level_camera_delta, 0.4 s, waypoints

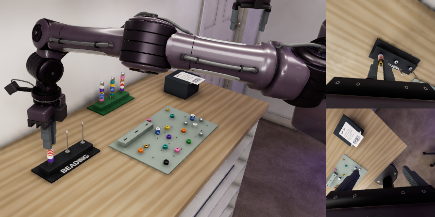R 347 300 1258, 0 100 0, 97 0 24, 110. L -242 531 747, 0 100 0, 19 0 98, 13. Base. Camera 1509, 5 47 88, 99 -11 0

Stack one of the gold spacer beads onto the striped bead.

R500500500500500500500 L500507500500500500487 B500500500
